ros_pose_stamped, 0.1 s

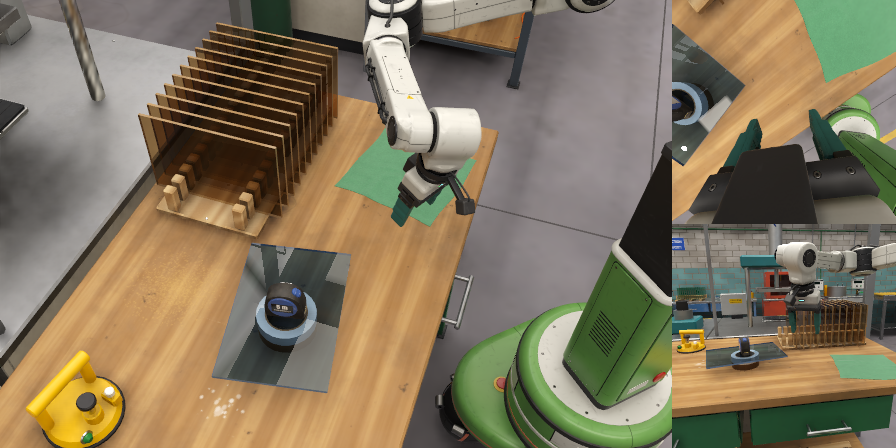R 154 448 185, 26 8 -96, 30 -95 1, 69. Camera -563 939 1105, 60 -28 -75, -42 -91 0
pose: {position: {x: 0.1536, y: 0.4479, z: 0.1847}, orientation: {x: -0.979, y: -0.153, z: -0.134, w: 0.018}}
gripper: {position: 0.0686}

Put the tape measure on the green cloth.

pose: {position: {x: 0.1361, y: 0.4847, z: 0.1590}, orientation: {x: -0.958, y: -0.214, z: -0.185, w: 0.043}}
gripper: {position: 0.0656}
